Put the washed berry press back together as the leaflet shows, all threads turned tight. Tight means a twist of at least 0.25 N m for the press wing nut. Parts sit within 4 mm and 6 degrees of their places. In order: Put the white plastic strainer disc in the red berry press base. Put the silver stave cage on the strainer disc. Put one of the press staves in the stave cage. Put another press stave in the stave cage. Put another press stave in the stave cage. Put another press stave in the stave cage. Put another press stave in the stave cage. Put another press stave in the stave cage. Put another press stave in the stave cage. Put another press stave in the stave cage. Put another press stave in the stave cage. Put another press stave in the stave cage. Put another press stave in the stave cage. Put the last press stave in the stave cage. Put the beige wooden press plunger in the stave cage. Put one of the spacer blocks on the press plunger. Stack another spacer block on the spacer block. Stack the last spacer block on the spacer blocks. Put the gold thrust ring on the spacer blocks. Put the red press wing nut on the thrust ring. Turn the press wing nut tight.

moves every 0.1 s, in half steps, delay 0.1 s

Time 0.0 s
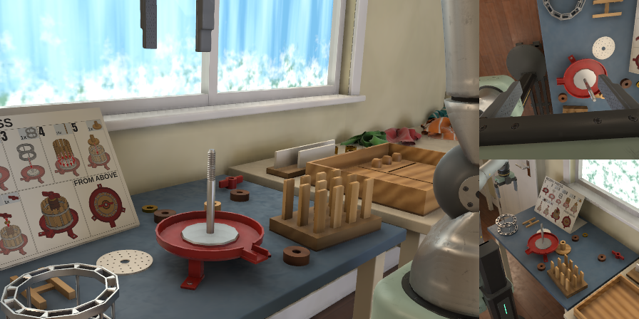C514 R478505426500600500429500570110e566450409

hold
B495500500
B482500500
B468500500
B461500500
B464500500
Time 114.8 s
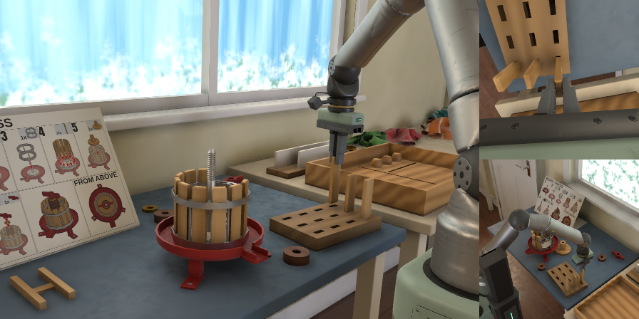C514 R563572546500600500440500580009e587467473

R442448457500524500500
R424454445500526500500
R414456439499528498500
R411456436499530498500
R410456437498530501500
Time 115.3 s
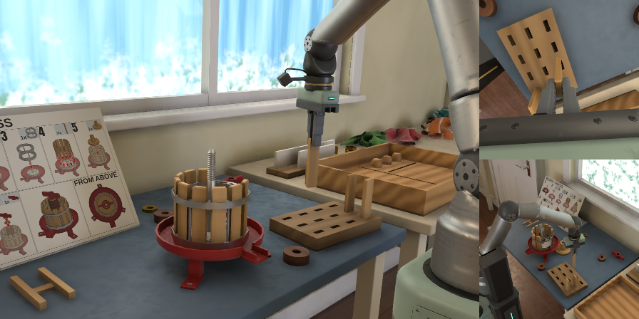C514 R544558532500600500462500592009e581460461

R413456437498528501500e485486463
R413454437500528500500e486490467
R410454437500530500500
R408456435498530501500
R413456437498530501500
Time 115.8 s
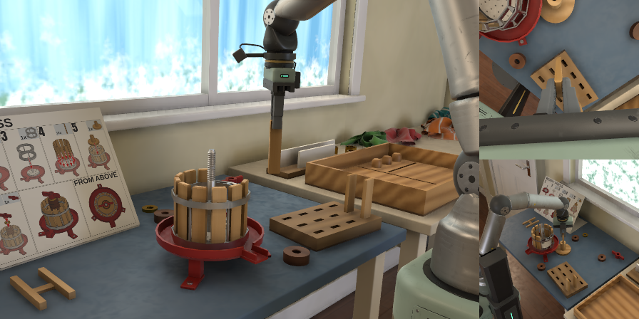C514 R520546514500600500489500599009e575457450

R413454437500530500500
R413458437500528500500
R423468444500526500500
R436480454498524501500
R459504472498520501500
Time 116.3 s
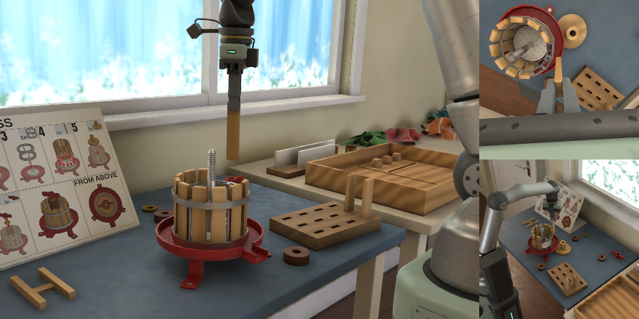C514 R497535497500600500516500599009e568456444

R480526485500516500500
R493522495500510500500
hold
hold
hold
hold
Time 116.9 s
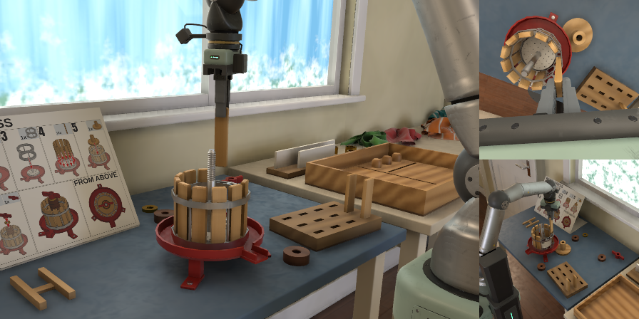C514 R493538494500600500526500596009e565457444

R502520499500498500500
R503540497
R502548499500498500500
R502550499e496506514
R500566500e491510520
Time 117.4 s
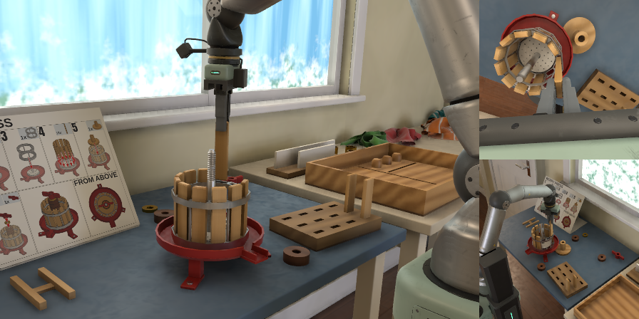C514 R493546494500600500525500597009e564458445

R500582500
R499582498
R502570499
R502552499
R500536500
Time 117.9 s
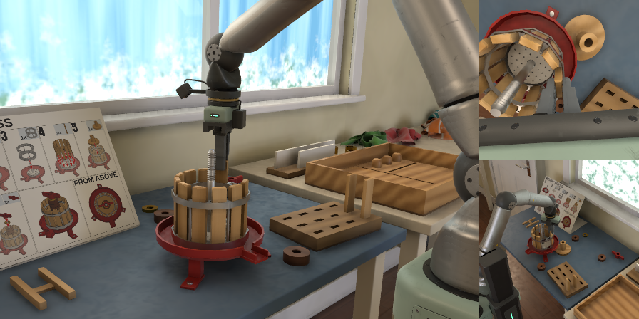C514 R493567494500600500525500597009e559462451

R500518500
hold
hold
R500500500500500500517
hold
hold
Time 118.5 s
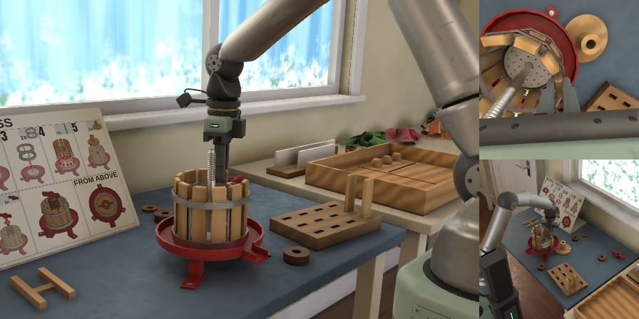C514 R493570494500600500525500597009e558463452

hold
R500492500
R500476500
R501466502500506500500
R503464503500516500500
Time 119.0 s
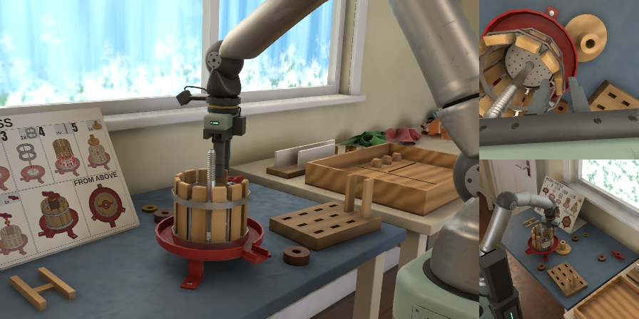C514 R493568494500600500525500597026e558462451

R519468510500530500503
R545472523500548500500
R569482537500560500500
R582494544500566500500
R589500549500566500500
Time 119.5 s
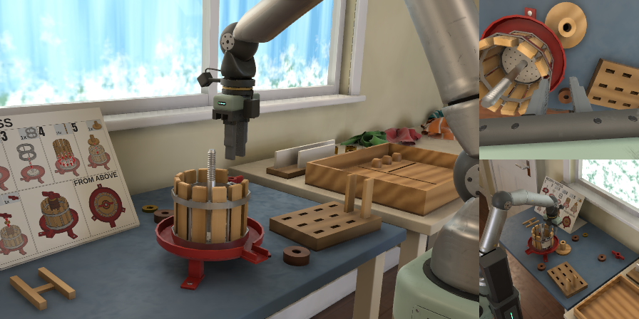C514 R502560499500600500557500582029e564459447

R592500549500566500500e531492503
R592502549500566500500
R592504549499564498500
R588506547499564498500
R588512547500566500500
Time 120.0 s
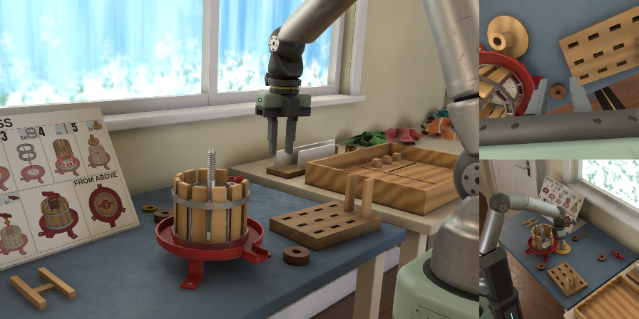C514 R527560513500600500595500531029e571457448

R588516547500564500500
R588520547502564499500
R586524546502566499500
R585528544500566500500e508512535
R581532545500564500500e509516539
